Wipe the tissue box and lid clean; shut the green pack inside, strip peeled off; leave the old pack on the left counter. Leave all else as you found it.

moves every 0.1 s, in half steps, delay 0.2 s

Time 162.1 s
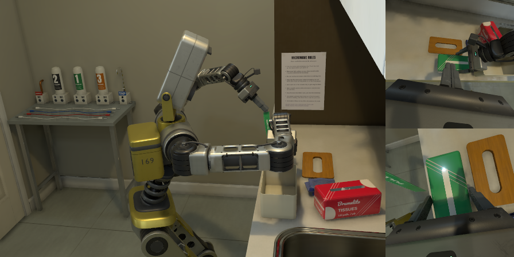C522 R576698652512586549597500477088e555652554 L564657671565571473462500408000e487640742

L584504579501504504500
L584506577503504503500
L579514574503504503500
L573530567503504503500
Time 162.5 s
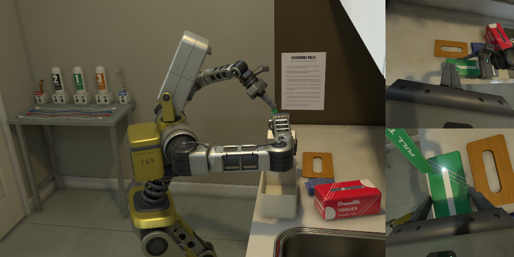C522 R576698652512586549597500477088e555652554 L575658682563572472460499409000e489642741

L547564544
L521596520
L506612509e484536512
L503612512e484534510
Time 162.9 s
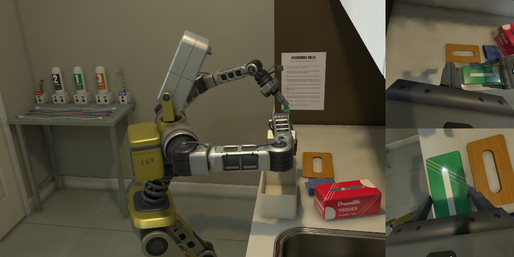C522 R576698652512586549597500477088e555652554 L590668696560575471457500410000e493648740

L505604530e486534509
L510598553e491538504
L515590566e493530504
Re502500500 L516586568e498528500
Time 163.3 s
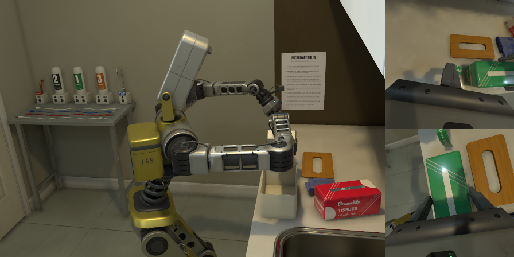C522 R576698652512586549597500477088e555652554 L592691701561574472457500410000e491655741

L515570562e503528497
L512556553
L510548543
L509538537
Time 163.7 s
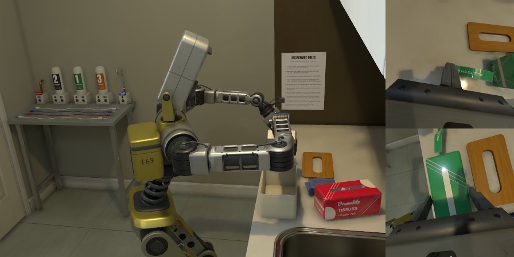C522 R576698652512586549597500477088e555652554 L595707714561574471457500410000e491661741

L504526524
hold
hold
hold
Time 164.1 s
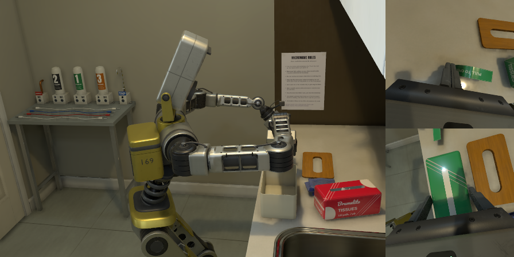C522 R576698651512586549597500477088e555652554 L597711720562573470457499410000e492663740

R502478501 L498522509505498503536
R502452501 L498514509
R503420503 L497472505503500503500
R500396498 L496410491
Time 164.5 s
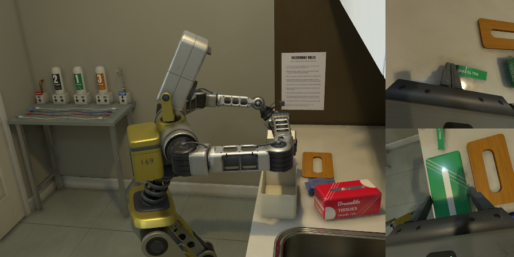C522 R576695652512586549597500477088e555650554 L596714721561574471457500410021e491663740

R496386491 L480400466
R495396481 L465420438500502498500
R488432447 L454444418
R482468412e481490418 L448460409500502498500
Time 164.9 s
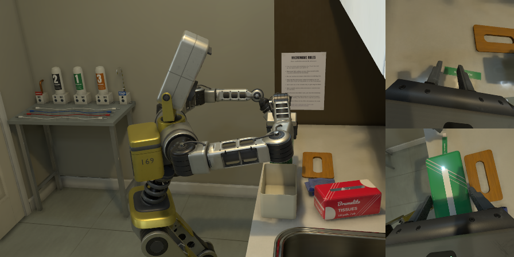C522 R576674651511587549597500477088e554640554 L594698716561574471457500410036e488657743

R477492392e472502398 L444468402500504498500
R475500391500498500500e463508396 L444470402498504499500
R473504393 L445472404498504499500
R475504391 L445470404497504497500
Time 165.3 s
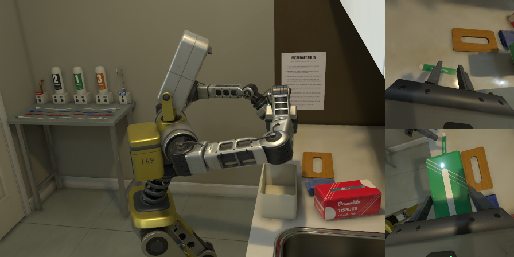C522 R572667632512586549597500477088e548639535 L582689696561573470455501411036e483654744

R477506390 L445470404
R475506391500498502500 L445472404498502499500
R475506391 L445472404498504499500e528482489
R476504397500498500500 L444470402498504499500e538476485
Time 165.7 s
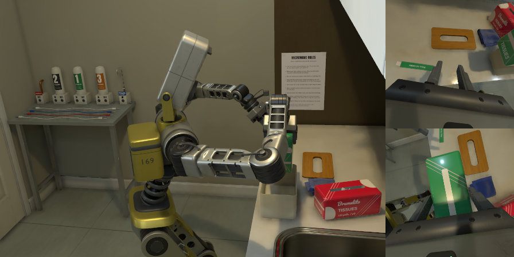C522 R566668609512586549597500478088e536644515 L570683676562571468453500411036e485652744

R485504436 L445470404498502499500e550474476
R495502477 L447472404498502499500e560474467
L447472406498504499500e566468458
L445472404500504498500
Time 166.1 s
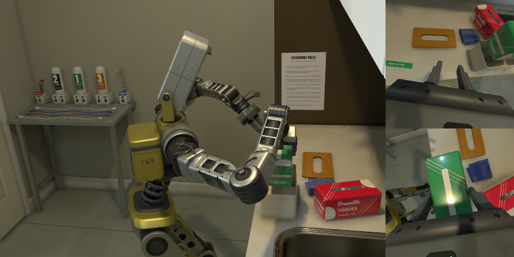C522 R562669592511586550598500479088e525647505 L558676655563570465452500412036e496646738

R500500500500500500500 L444468402499504496500
L445470404
L445470404498502499500
L448474409498502499500e558444406
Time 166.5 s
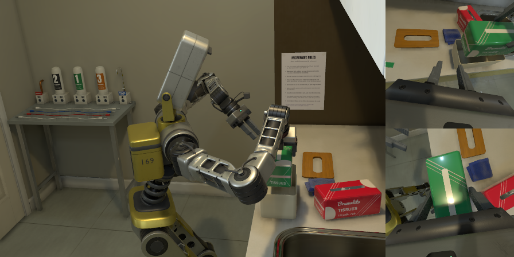C522 R562669592511586549598500479088e526647505 L547670635563568463449501414036e512637724

L466484444
L487494480
hold
L502500501
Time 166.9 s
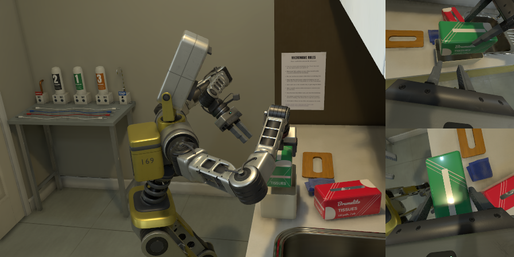C522 R562669592511586549598500479088e526647505 L538665620564567462449500414036e520629711

R500504500
R500530502
R500558502
R498568500
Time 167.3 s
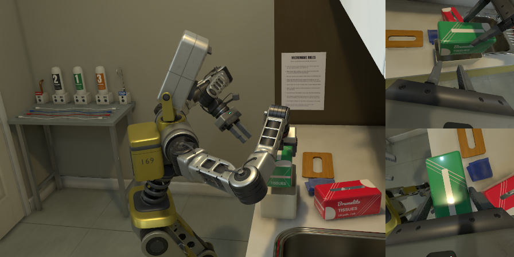C522 R562670592511586549598500479088e525647504 L538665620564567462449500414036e520629711

R498564500 L503504497
R498560500 L525526484
R500560500 L548550470500502500500
R501552498 L559564464
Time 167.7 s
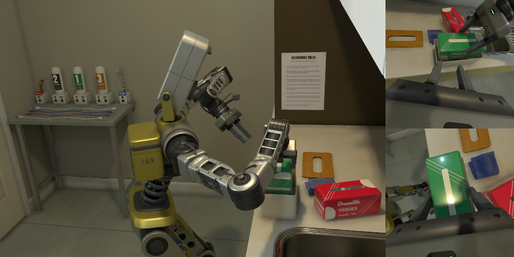C522 R562684593511586549598500479088e523652503 L539666619564567462449500414036e521631710

R500540498 L559564464
R500532500 L559564464
R500528500 L559562464e521540468
R500518500e500498500 L556558466e518534471
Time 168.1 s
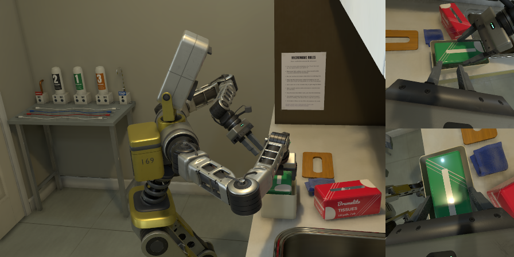C522 R562694592511586549598500479088e522655502 L551679612563567461448500415036e527641703

L548550470e514530474
L536540477
L525528484
L513512493
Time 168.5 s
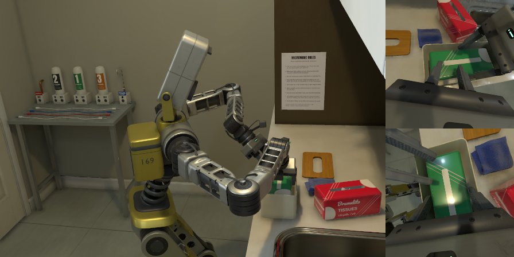C522 R562697592511586549598500479088e522654502 L563691605563567461448500415036e530648697

L504504499
hold
hold
R500496500500498500510
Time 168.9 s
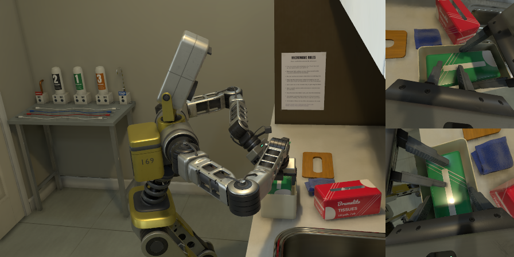C522 R562697592511586549598500479088e522654502 L565694604563567461448500415036e531649697

R500492500500498500507
R500488500
R500482500
R500480500
R500470500 L495498503
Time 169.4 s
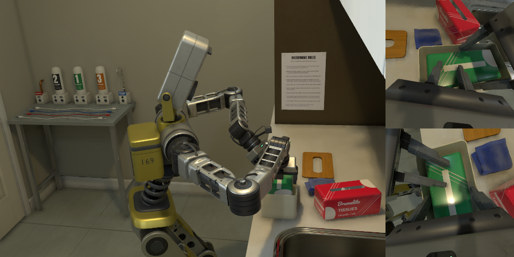C522 R562696592510586549598500480096e522654502 L565694604563567461448500415036e531649697

R500460500 L473474517
R500456498 L450444530
R495446487 L435430540
R494434475 L436430542e476450536
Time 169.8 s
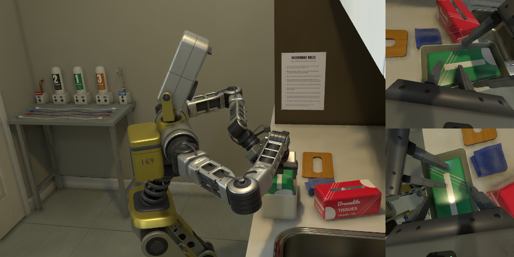C522 R562689592510586549598500480095e523652502 L561690606563567461448500415036e529646700

R494428466 L441430545e470448546
R494428466 L448428551498502499500e460456557
R493428469 L463428560492508492500e441474583
R493434471 L477426567489516486500e423498600
